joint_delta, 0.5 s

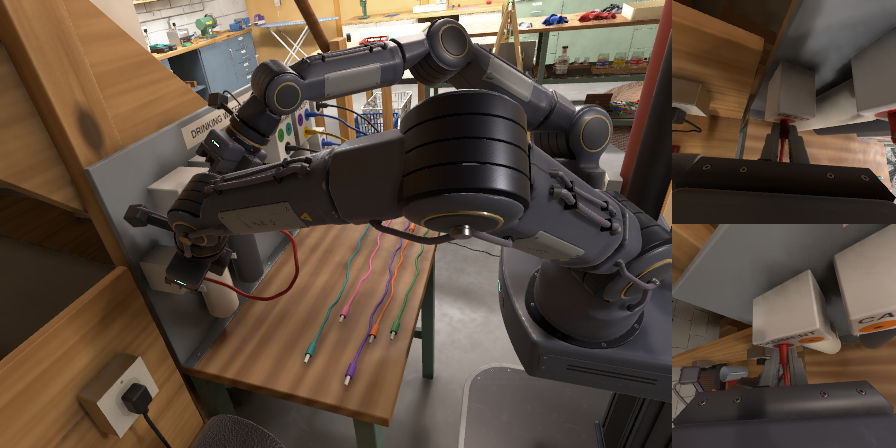R joints -34 65 18 40 -42 47 62, 658 234 318, 58 41 -70, 0 -86 -51, 12. L joints 37 39 38 76 -25 38 2, 657 308 218, 57 -29 -77, -1 -94 35, 12. Torso joints 465. Base. Camera 211 716 613, 35 -78 -52, -94 -33 -12

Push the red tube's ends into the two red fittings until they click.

R498500498498499505503513 L501500500501501500500515 B500500500
